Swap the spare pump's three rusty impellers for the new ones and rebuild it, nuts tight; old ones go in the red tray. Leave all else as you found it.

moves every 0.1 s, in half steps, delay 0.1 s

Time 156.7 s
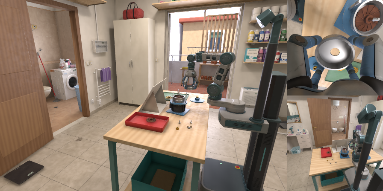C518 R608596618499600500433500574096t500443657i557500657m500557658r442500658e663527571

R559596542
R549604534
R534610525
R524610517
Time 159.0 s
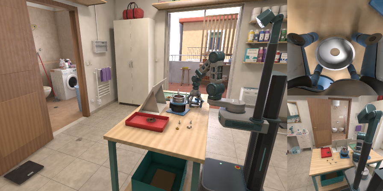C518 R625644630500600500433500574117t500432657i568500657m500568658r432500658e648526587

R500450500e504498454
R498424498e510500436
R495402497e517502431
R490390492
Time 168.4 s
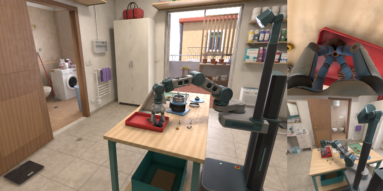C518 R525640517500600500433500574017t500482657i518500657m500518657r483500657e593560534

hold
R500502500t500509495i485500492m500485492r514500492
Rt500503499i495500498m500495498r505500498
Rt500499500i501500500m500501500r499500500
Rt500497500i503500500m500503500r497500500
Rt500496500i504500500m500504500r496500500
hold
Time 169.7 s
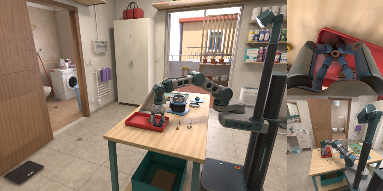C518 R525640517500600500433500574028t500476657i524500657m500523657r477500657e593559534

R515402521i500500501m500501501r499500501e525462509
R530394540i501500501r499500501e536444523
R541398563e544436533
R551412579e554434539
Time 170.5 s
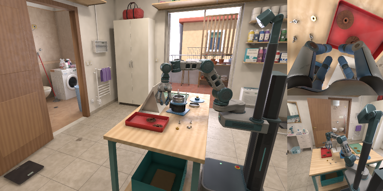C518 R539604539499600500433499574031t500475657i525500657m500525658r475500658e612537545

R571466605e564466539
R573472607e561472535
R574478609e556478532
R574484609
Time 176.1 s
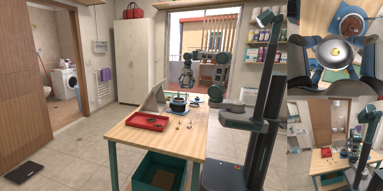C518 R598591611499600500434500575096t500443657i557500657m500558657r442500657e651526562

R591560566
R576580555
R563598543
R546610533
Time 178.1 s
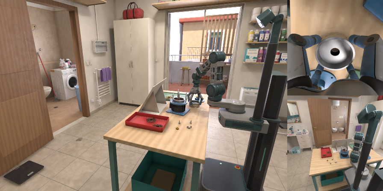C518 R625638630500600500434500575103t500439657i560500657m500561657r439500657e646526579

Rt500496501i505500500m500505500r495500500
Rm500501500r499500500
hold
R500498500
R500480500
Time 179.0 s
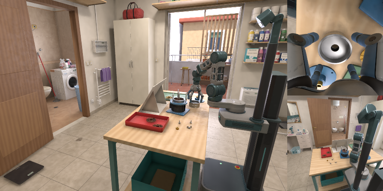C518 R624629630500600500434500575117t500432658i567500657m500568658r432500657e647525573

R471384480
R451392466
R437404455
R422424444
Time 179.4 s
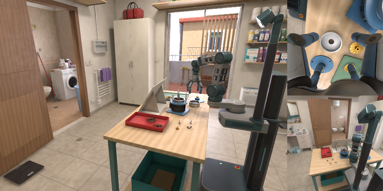C518 R618605626500600501434499575117t500433658i567500657m500568658r432500657e651526562

R410444436
R400466430
R397484427
R402500430
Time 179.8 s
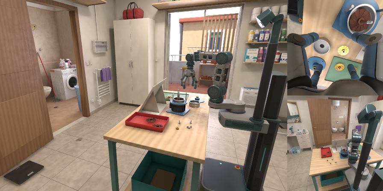C518 R598592611500600500434500575117t500433658i567500657m500568658r432500657e648525560

R410510436
R427514449
R444514461
R468510478
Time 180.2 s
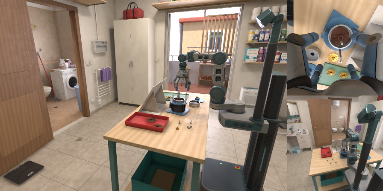C518 R582593599501600500434500575117t500433658i567500657m500568658r432500657e642526560

R490504492
hold
hold
R500504500t500505500i494500500m500494500r506500500
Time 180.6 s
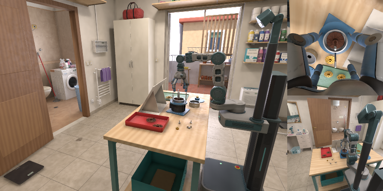C518 R578594596500600500434500575117t500433658i567500657m500568658r432500657e640526560

R500508502t500511500i488500500m500488500r512500500
R500512502t500511500i488500500m500488500r512500500
R500514500t500511500i488500500m500488500r512500500
R500516500t500512500i488500500m500488500r512500500
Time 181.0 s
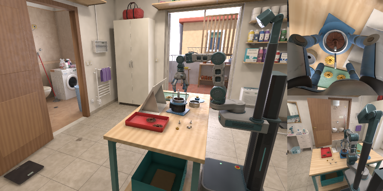C518 R578596597500600500434500575099t500442658i559500658m500559658r441500657e640526560

R500518500t500512500i488500500m500488500r512500500
R500520500t500512500i488500500m500488500r512500500
R500520500t500513500i488500500m500488500r512500500
R500520500500498500500t500513500i488500500m500487500r512500500
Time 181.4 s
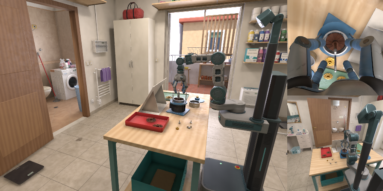C518 R578600596500600500434500575072t500455658i545500658m500546658r454500658e640526561

R500520500t500513500i488500500m500488500r512500500
R500522500t500511500i488500500m500487500r512500500
R500522498t500506500i495500500m500494500r507500500
R500520500t500504500i494500500m500494500r505500500
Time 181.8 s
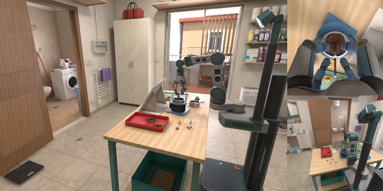C518 R578604596500600500433500574042t500471658i532500658m500531658r468500658e639526561

R500520500t500503499i497500499m500497499r503500499
R500518500t500507497i490500496m500490496r509500496
R500516500t500500499i498500500m500498500r502500500
R500516500t500498501
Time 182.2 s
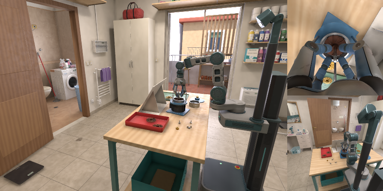C518 R578609596500600500433500574026t500478656i524500656m500523656r476500656e638526561

R500514500r498500502
R500512500t500499501
R500514500
R500526500
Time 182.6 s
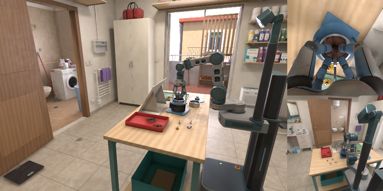C518 R578612596500600500433500574031t500475658i525500657m500524657r475500657e637526562

R500534500
R500524500
hold
Rm500501500
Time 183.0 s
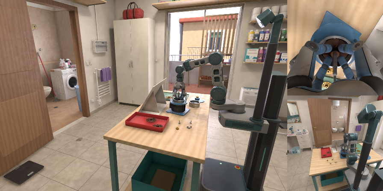C518 R578617596500600500433500574030t500475658i525500657m500524657r475500657e636527562

hold
Rt500505500i495500500m500495500r505500500
hold
Rt500505500i495500500r505500500
Rt500505500i495500500m500495500r505500500
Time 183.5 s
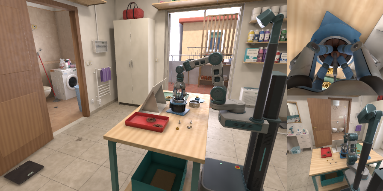C518 R578617596500600500433500574023t500480657i522500658m500521657r479500657e636527562

Rt500505500i495500500m500499500r505500500
Rt500500499i495500500r499500500
Rt500503498i495500497m500494497r505500497
Rt500508495i487500493m500485493r513500493
Rt500514493i481500489m500478488r522500488
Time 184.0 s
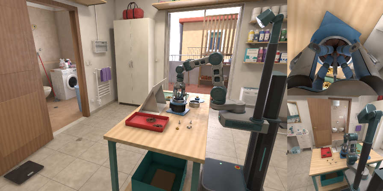C518 R578617596500600500433500574020t500482657i518500657m500520657r480500657e636527562

Ri480500489
R500500500i481500489
R500482500
R500458502
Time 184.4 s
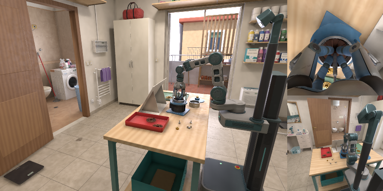C518 R578617596500600500433500574017t500483656i517500657m500518657r481500657e636527562

R500422502
R500398500
R500394500e512498489
R498406498
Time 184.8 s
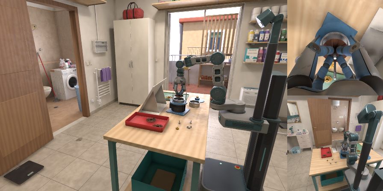C518 R578603596500600500433500574017t500483656i517500657m500518657r481500657e640526561

R489436486
R477468470
R459492444
R442504423
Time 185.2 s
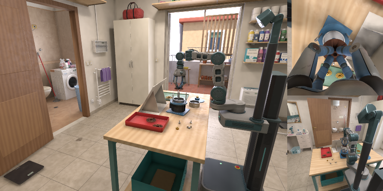C518 R574588592500600500433500574017t500483656i517500657m500518657r481500657e638526559

R433516411
R428524406
R428528406
R429532405
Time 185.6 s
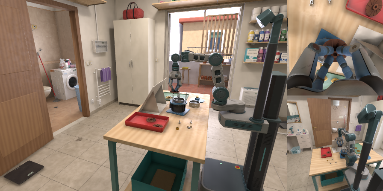C518 R562591575501600500433500574017t500483656i517500657m500518657r481500657e631528556

R430538407
R430544407
R431552411
R436558414
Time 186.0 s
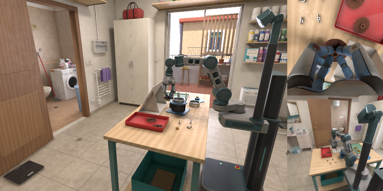C518 R547599555501600500433500574017t500483656i517500657m500518657r481500657e618533550

R443568427
R453574439
R471574463
R489564486m499479489
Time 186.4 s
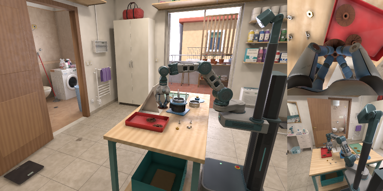C518 R534616538501600500433501574017t500483656i517500657m500518657r482500657e604544543

R498538500m499479489
Rm499479489
Rm499480489r521500489
R500498500m499480489
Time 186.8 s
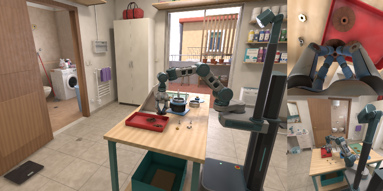C518 R533623537500600500433500574017t500483656i517500657m500518657r481500657e604544543

R500502502m498480489
R503514514m498479489
R503530524m498479489
R503556522m498479489
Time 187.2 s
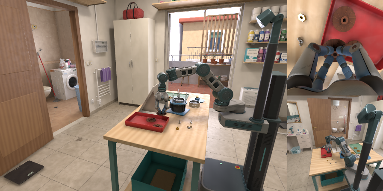C518 R533624538500600500433500574017t500483656i517500657m500518657r482500657e604544543

R502576510m498479489
R502572502m498479489e486520493
R502552502m498480489r520500489
R502528500i489500494m500488493r511500494
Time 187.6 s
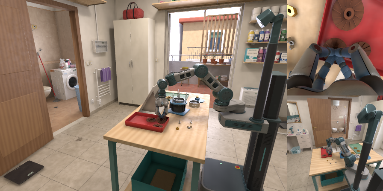C518 R534637541500600500433500574003t500489654i510500653m500510654r490500653e601547544

hold
R500516500
Rt500496504i504500504m500504504r496500504
R500512500t500486504i515500504m500515504r485500504
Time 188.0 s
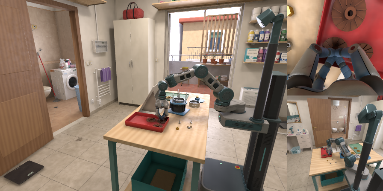C518 R534639541499600500433500574002t500489653i510500653m500510653r490500653e601548543

R500486502t500485504i515500504r485500504
R502452502t500484504i514500503
R507410511500494500500
R516386527500490500500t500498500
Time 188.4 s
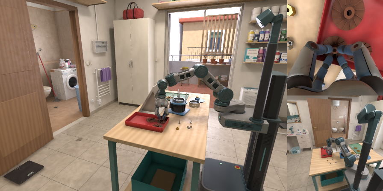C518 R534635541500600500433500574029t500476657i523500657m500523657r477500657e602546544

R525386550500488500500t500502499
R535394566500486500500
R546408584500486498500
R550420595500486498500
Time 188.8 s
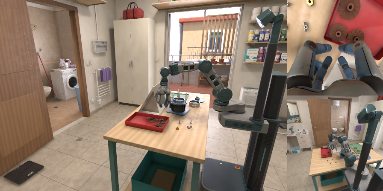C518 R540609552499600500426499567032t500475657i526500657m500525657r475500657e613536551

R554434603500488498500i499500500
R557444606502492498500
R560456612502494498500
R560466614e537486535
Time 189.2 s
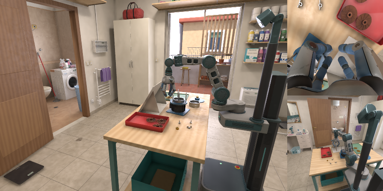C518 R550597571499600500421500562031t500475657i525500657m500525657r475500657e621531558

R563478615500498498500e532490534
R563486615500498498500
R561496617500496498500
R561506617500494500500
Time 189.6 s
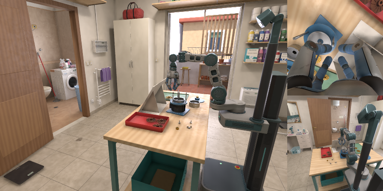C518 R563592595500600500420500560031t500475657i525500657m500525657r475500657e629529566

R560518614502490500500
R560528612502488500500
R557544608502486498500
R554558603500484498500
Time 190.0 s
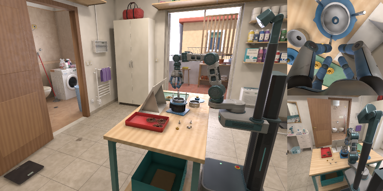C518 R576595620499600500416500554031t500475657i525500657m500525657r475500657e633528575

R547576590500484500500
R542590577502486500500
R532600558502488500500
R521600538502490500500
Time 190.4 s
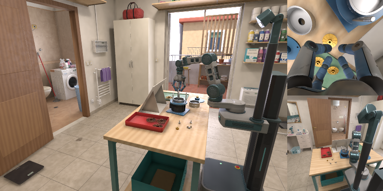C518 R586611639500600499410501544031t500475657i525500657m500525657r475500657e632529587

R511588520502492502500
R504568507502494502500
R500538502
hold
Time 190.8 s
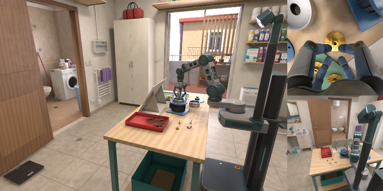C518 R589630645500600499407500538031t500475657i525500657m500525657r475500657e629533595

R500500498
hold
hold
hold
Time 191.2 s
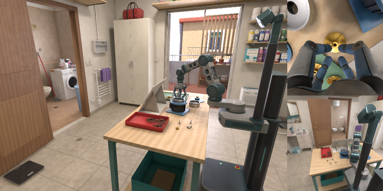C518 R589631645500600500407500538031t500475657i525500657m500525657r475500657e629533595

R503526493
R506550488
R504556491
R501546496
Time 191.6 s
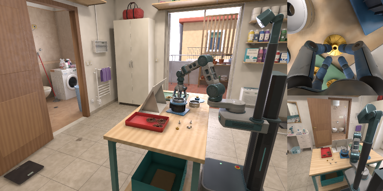C518 R590636644500600500407500538031t500475657i525500657m500525657r475500657e628533596

R502526500
hold
hold
R500506500t500504500i496500500m500496500r504500500
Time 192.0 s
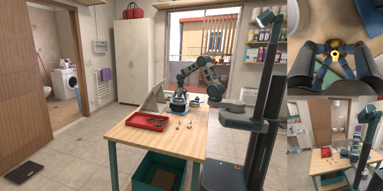C518 R590642643500600500407500538031t500475657i524500657m500525657r476500657e626535598

hold
hold
Rt500504500i496500500m500496500r504500500
Rt500499500i496500500m500496500r504500500
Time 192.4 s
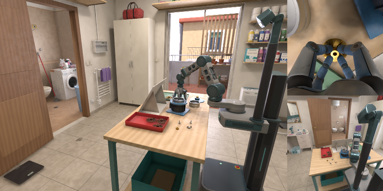C518 R590642643500600500407500538024t500478657i521500657m500521657r479500657e626535598

Ri501500500m500496500
R500506500t500501500i499500500m500499500r501500500
Rt500505499i495500498m500495498r505500498
Rt500508497i490500495m500491495r509500495
Rt500508496i487500494m500489494r512500494
R500502500
R500486500i489500495r510500495
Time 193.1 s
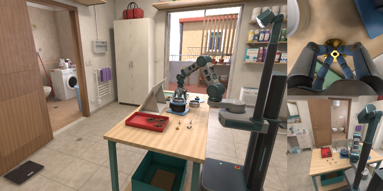C518 R590642643500600500407500538020t500480657i519500657m500518657r481500657e626535598

R500466500500502500500e506494482
R500432498500504500500
R499406494500506500500
R498392490500510500500
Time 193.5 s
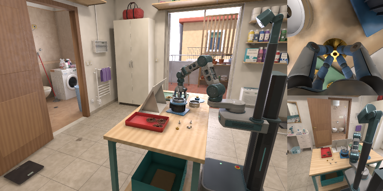C518 R590635643500600500408500539019t500480656i519500657m500518656r481500657e628533594

R496386482500514500500
R491384467500518500500
R488388456500522498500
R485398442498528498500
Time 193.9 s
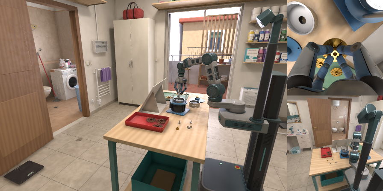C518 R589608638500600501413499550019t500480656i519500657m500518656r481500657e635528583

R479408427498532500500
R478424413500526500500
R475442399500518498500
R472464394498512498500
